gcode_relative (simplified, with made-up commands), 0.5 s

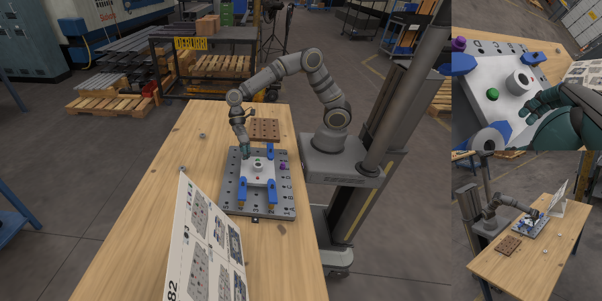R 439 186 82, 0 0 -100, -34 94 0, 39, tips 12 14 105, 20 66 105, 6 66 105. Base. Camera 417 882 633, 10 -78 -61, -99 -12 -1

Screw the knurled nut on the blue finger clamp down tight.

G91 G1 X-13.1 Y-38.3 Z-0.2 A0.0 B0.0 C0.0 S40.3
